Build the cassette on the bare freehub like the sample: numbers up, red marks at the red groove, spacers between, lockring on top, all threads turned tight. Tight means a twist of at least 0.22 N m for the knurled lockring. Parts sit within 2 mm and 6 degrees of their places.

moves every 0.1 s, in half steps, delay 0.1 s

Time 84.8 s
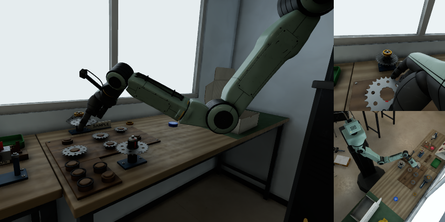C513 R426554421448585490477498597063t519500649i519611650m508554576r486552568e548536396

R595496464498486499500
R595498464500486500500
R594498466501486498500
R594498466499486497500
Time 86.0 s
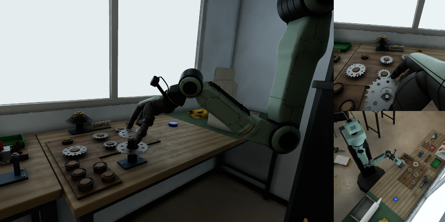C513 R475556402453586478455498589063t519500649i519611650m508554576r486552568e595547396

hold
R500500500
hold
hold
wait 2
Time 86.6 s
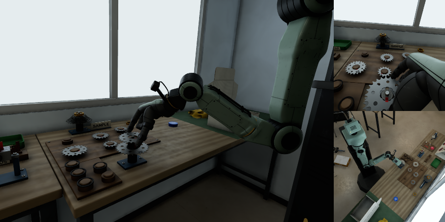C513 R475558402453586478454498589063t519500649i519611650m508554576r486552568e597547396

R500506500
R500512500
R500512500
R502508501
R502508501
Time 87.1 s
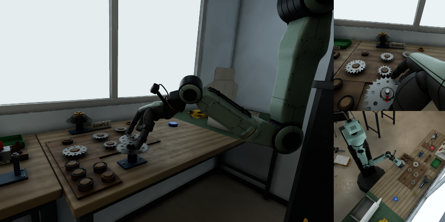C513 R475560402453586478454498589063t519500649i519611650m508554576r486552568e597547396

R500510500
R500514500
R500516500
hold
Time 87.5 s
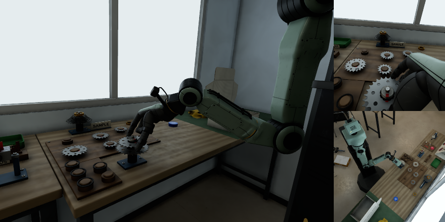C513 R475562402453586478454498589063t519500649i519611650m508554576r486552568e598547396

R500502500t501507501i501494501
Rt500502500i500498500
Rt500499500i500501500
hold
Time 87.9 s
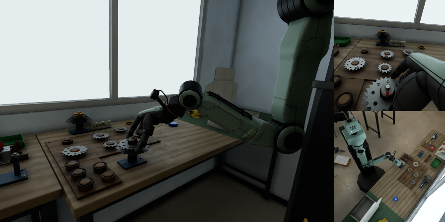C513 R475564402453586478454498589064t519499649i519611650m508554576r486552568e599547396

Rt500499500i500501500
Rt500499500i500501500
Rt500496500i500505500m500499506r500498505
Ri500505500m500498509r500497508
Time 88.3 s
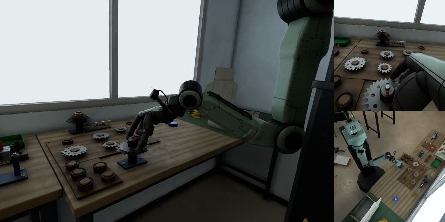C513 R475564402453586478454498589066t519498649i519613650m508554576r486552568e599547396

Rm500499510r500497508
Rm500500507r500499506
Rm500501505r500499504
Rr500500503
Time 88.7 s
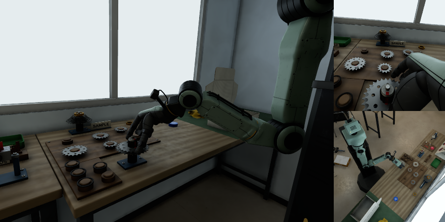C513 R475564402453586478454498589071t519494649i519618650m508552587r486549576e599547396

hold
hold
R500476500
R499454497500502500500
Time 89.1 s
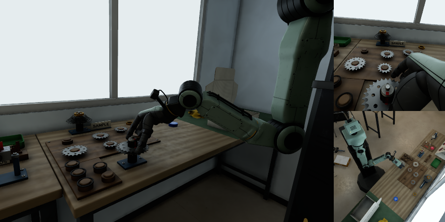C513 R475563402454586478454498589072t519494649i519618650m508553589r486549579e599547396

R496450480499510502500
R490458463499518506500t500502500i500499500
R488480453499522508500t500506500i500495500
R485498450499524508500t500509500i500492500
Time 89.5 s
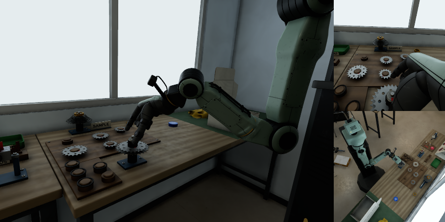C513 R473553397448584482463497593070t519495649i519617650m508553589r486549579e593547395

R485508450499524508500t500510500i500490500
R485510450499524508500t500510500i500490500
R486512448499524508500t500511500i500490500
R484512447499524508500t500511500i500489500
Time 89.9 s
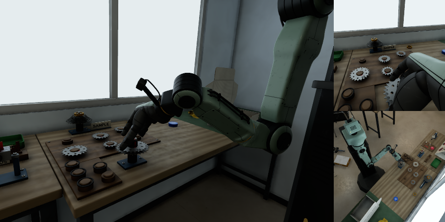C513 R470555386440580492482496598052t519507649i519604650m508553589r486549579e586547392

R484512447497524507500t500510500i500489500
R484514447497522507500t500499500i501499500
R484516447499522508500t500504500i501495500m500500498r500500499
R483520444499524508500t500501500i500497500m500500501r500500501
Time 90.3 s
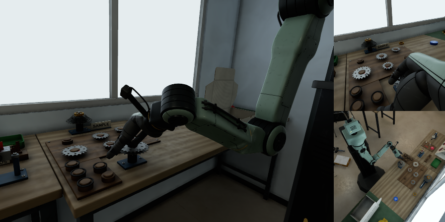C513 R466558375435576502500497600039t519515649i519595650m508553589r486549579e577545385

R483526440499524508500t500504500m500500501
R483530440497522507500t500501500r500500501
R485530450498516505500t501505499i501495499m500500499r500500498
R488526464498510504500t500501500i500499500m499500500r500499500
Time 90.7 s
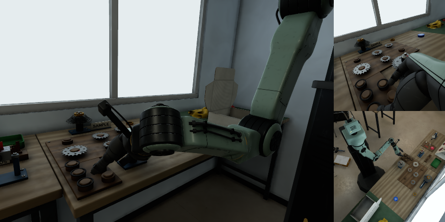C513 R462563362431571514519499598034t519519649i519591650m508553590r486549580e567541375

R496514480497506501500
Rt500500501i500502500m500500501r500500501
Rt500501500i500501500
hold
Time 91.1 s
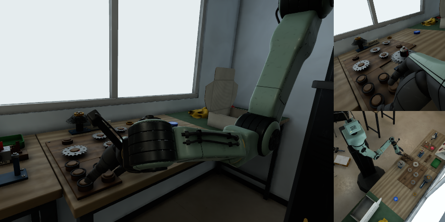C513 R461566358431570516523500597032t520520649i520590650m508553590r486548580e564539371

hold
R483510503
R468520508
R465524510
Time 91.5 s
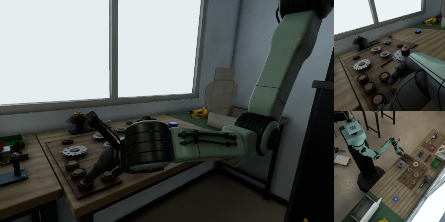C513 R459568359431571516522500597032t520521649i520591650m508553590r486548580e563539371

R467524509
R475522506
R485518504
R493518501
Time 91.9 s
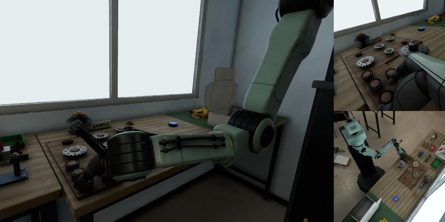C513 R452573361431571516522500597032t520521649i520591650m508553590r486548580e558537370

R498520499
R500512500
hold
hold
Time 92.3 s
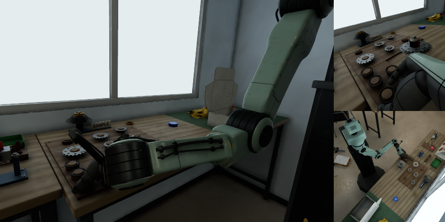C513 R451576361431571516522500598032t520521649i520591650m508553590r486548580e557536370

Rt500502500i500498500
Rt500505500i500495500
Rt500508500i500492500
Rt500510500i500495500
R500500500t500504500i500495500
Rt500500499i500496499m500500499r500500499
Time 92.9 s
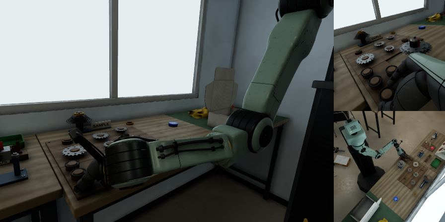C513 R452576361431571516522500598023t520527649i520586650m508553590r486548580e558537370

Rt500501499i501494499m500500496r500500497
Rr500500496
Rt500506499i500495499m500500496
Rm500500496r500500497
Rm500500496r500501497
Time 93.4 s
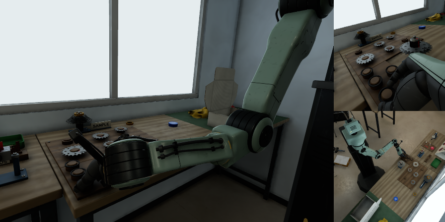C513 R451576361431571516522500598023t519526648i520584650m508553586r486549576e557536370

hold
hold
R499486502
R500468504
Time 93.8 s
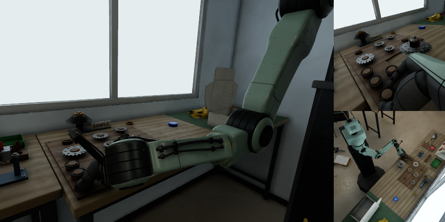C513 R452576361431571516522500598023t519527648i520584650m508553582r486550573e557536370

R505448509
R510432516
R521426536
R533430559
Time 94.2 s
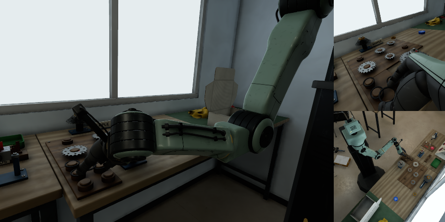C513 R453563364431571515522500598023t519527648i520584650m508553582r486550573e559537371

R542448576
R549468586503500499500
R553482592
R553490592
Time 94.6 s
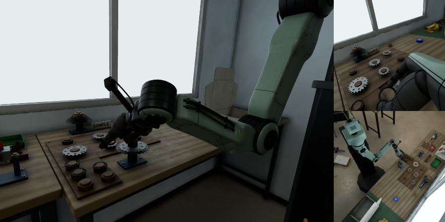C513 R463553381431571515521500598023t519527648i520584650m508553582r486550573e567542380

R548496583500502500500
R539500568
R530508551503502499500
R521516536
